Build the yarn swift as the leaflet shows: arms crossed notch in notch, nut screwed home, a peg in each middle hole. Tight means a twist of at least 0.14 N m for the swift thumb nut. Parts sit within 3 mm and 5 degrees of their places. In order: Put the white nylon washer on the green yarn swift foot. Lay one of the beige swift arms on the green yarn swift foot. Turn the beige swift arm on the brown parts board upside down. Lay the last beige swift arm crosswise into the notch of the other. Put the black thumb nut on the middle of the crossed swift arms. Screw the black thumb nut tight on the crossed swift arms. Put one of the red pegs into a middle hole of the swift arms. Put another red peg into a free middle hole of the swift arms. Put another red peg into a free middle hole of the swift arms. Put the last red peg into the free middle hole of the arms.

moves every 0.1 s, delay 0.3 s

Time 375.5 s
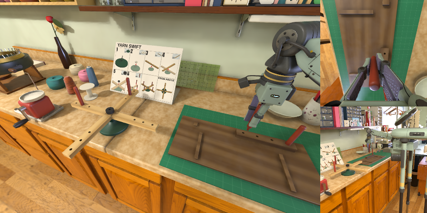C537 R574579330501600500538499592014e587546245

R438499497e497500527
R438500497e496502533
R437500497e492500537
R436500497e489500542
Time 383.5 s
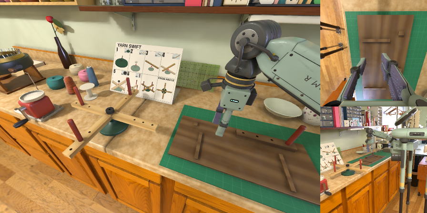C537 R551578323499600500538501592040e589549248

R566499504e502505499
R564500504
R565500505
R562501505
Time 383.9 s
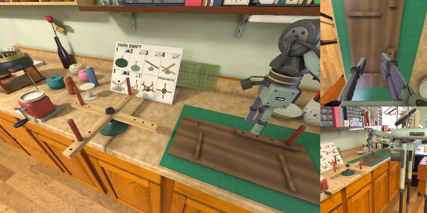C537 R579578324499600500538501592040e589549241

R555502504
R543502503
R526502503
R512502502
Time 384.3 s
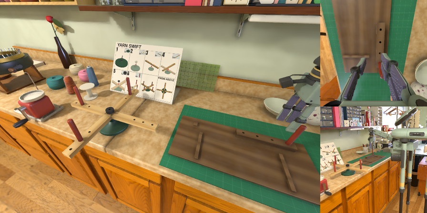C537 R603577325499600500538501592040e590551244

hold
R501500501
hold
R500500501
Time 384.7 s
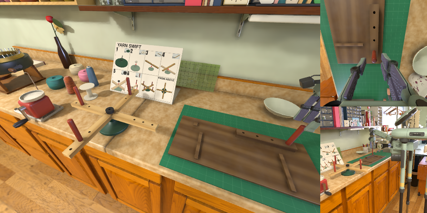C537 R619578326499600500538501592040e590552248

hold
hold
R500505500
R500512501e500499495
R500522501e500499491
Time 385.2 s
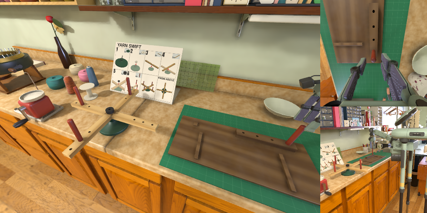C537 R619578326500600500538500592040e590552249

R500528500500499500500e503507491
R501532500e505514491
R501531500
R500524500
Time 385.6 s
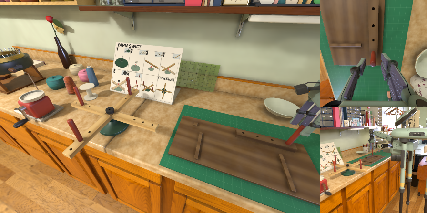C537 R619585326500600500538500592040e590552247

R499516500
R500510500
R500506500
hold
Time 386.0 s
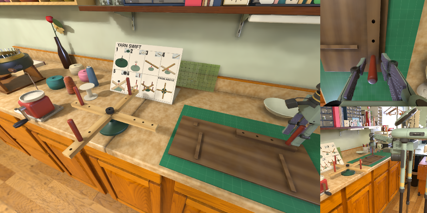C537 R620597326500600500538500593040e592558244

hold
R500499500500500500469
hold
R500500500
hold
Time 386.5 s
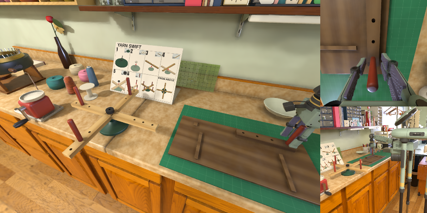C537 R619599326500600500537500593040e592559243

hold
hold
hold
hold
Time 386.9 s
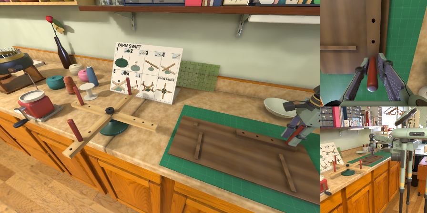C537 R619599326500600500537500593019e592559243

R500500500500500500494
hold
hold
hold
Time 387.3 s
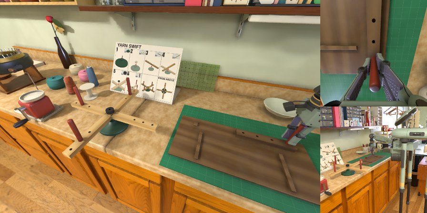C537 R619599326500600500537500593014e592559243

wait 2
R500493500
R500484500
R498472500
R493465501
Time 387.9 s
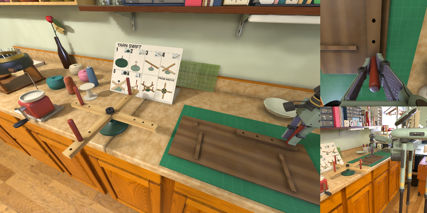C537 R619599326500600500537500593013e592559243

R481465503
R466472505
R453481506500501500500
R443486507
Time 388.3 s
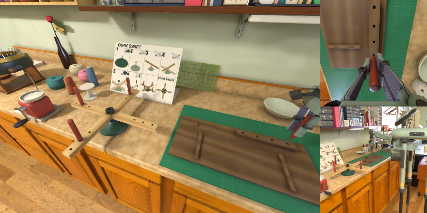C537 R617586327500600500538500593013e590554245

R439491507500500501500
R437494508
R437497509
R438499509
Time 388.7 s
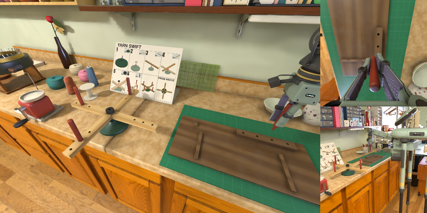C537 R596578330501600500538500592013e588547245

R436500509e492487514
R438500508e492489518
R437500508e496501528
R438500509e495501531
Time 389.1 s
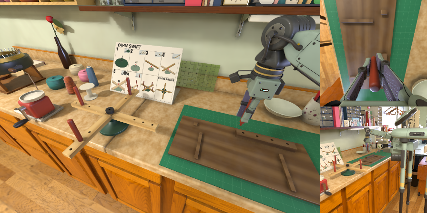C537 R568577334501600500538500593013e586543248

R439501509e491498534
R436500509e489500540
R436500508e486503544
R437500509e483504546
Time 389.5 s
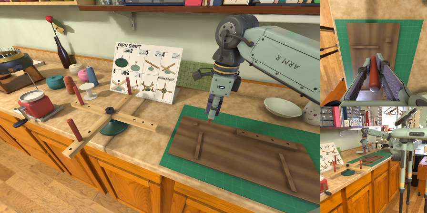C537 R541577337501600500538500593013e583540259

R437500509e477499544
R438500508e473502546
R441500508e471502542
R445501508e468496535
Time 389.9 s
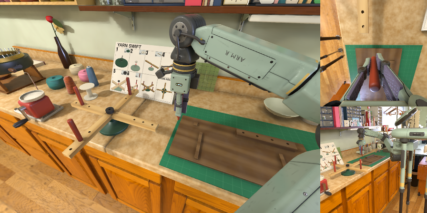C537 R513577341500600500538500593013e576540278

R456501506e474501529
R471502504e483509524
R487502502e493509513
R496501501
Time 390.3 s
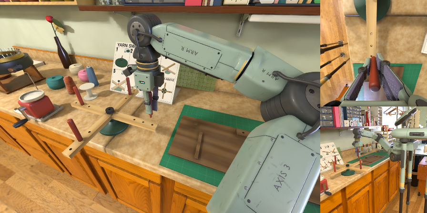C537 R488577345500600499538500593013e563539296

hold
hold
hold
hold
hold
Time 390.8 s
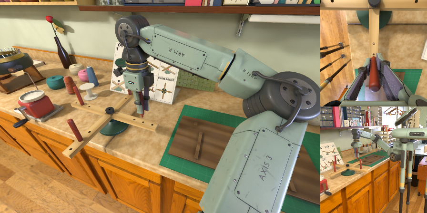C537 R483577346500600500538500593013e558542303

R500501500
R500503500
R500505500
R500506500
R500506500
R500505500
R500505500
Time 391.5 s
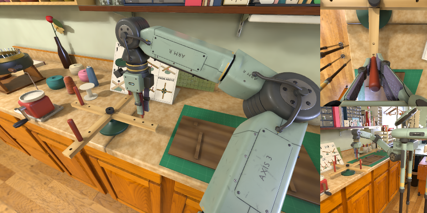C537 R483579346500600500538500593013e558542303

R500506500
R500506500
R500505500
R500505500
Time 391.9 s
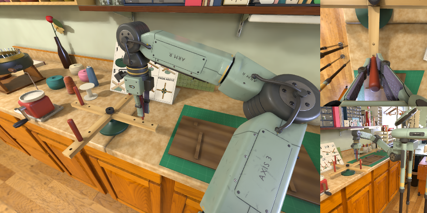C537 R483581346500600500538500593013e559543303

R500506500
R500506500
R500505500
R500505500
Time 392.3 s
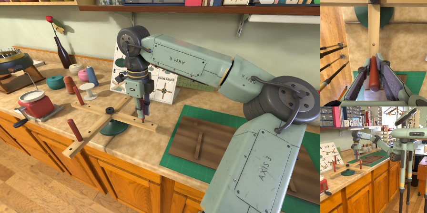C537 R483584346500600500538500593013e560545303

R500505500
R500506500
R500506500
R500504500
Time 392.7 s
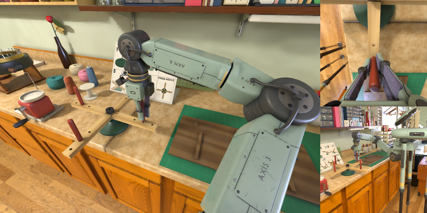C537 R483586346500600500538500593013e560546304

hold
hold
R500500500500500500526
hold
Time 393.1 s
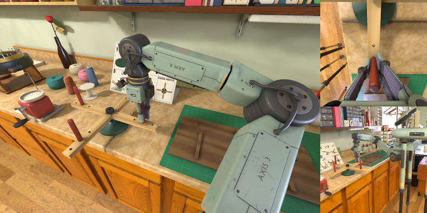C537 R483588346500600500538500593013e561547304

hold
hold
hold
hold
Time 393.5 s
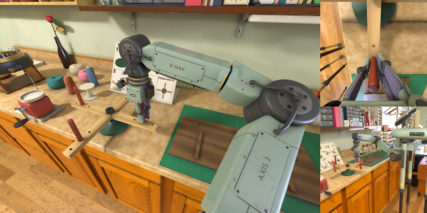C537 R483588346500600500538500593021e561547304

R500500500500500500521
R500497500
R502493499
R508489498
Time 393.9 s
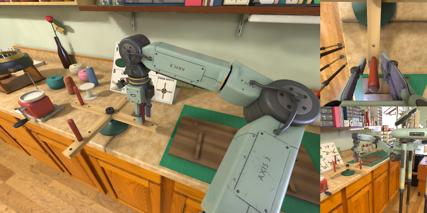C537 R483588346500600500538500593039e561547304

R516486496
R525486494
R532488493
R537490492
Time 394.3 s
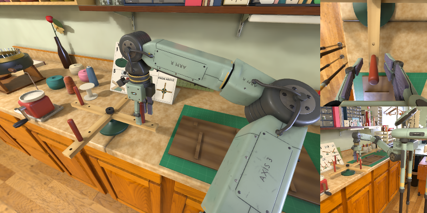C537 R484586345500600500538500593060e561546303

R537491491
R534492492
R530493493
R521496495
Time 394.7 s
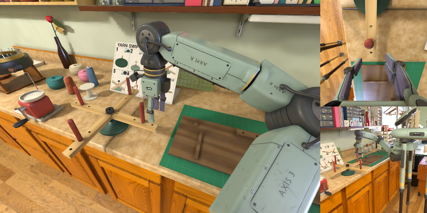C537 R498580342499600500538500593060e569546294

R514497497
hold
hold
R500500500
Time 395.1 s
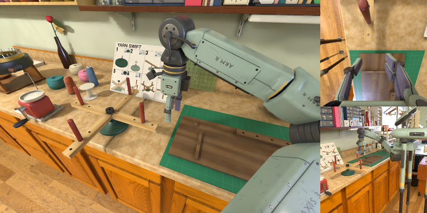C537 R510577339499600500538500593060e576548286

hold
hold
hold
hold
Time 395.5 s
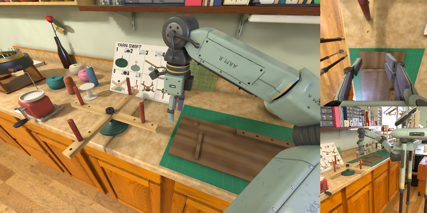C537 R512577339500600500538500593060e577548285

hold
hold
hold
hold
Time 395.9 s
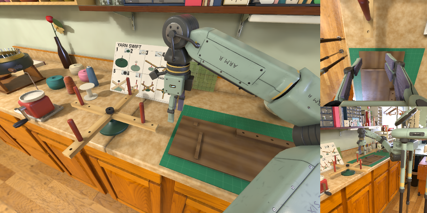C537 R512577339500600500538500593060e577548285

hold
hold
hold
hold
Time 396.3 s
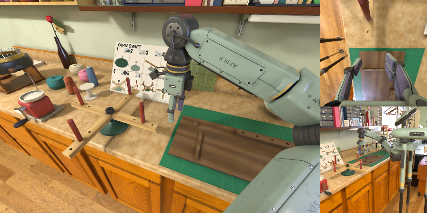C537 R512577339500600500538500593060e577548285

done
